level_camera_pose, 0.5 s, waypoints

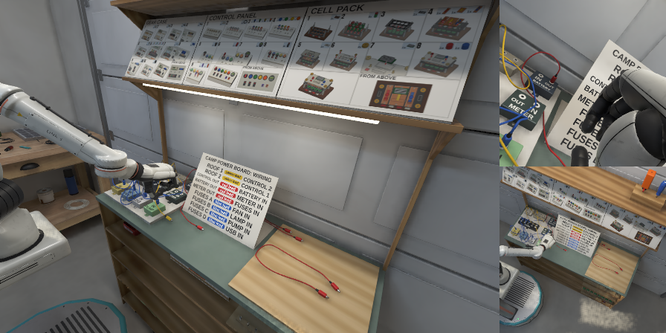R -324 510 828, 13 96 25, 57 -28 77, 9, tips 24 45 155, 25 89 156, 9 61 105, -14 57 94, -30 55 85. Base. Camera 662, 3 40 91, 100 -6 0
R419627457513596525557472577009t500500500i500500500m500500500r500500500l500500500 B500500500

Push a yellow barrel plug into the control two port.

R430643451505600498540500592009i500499500
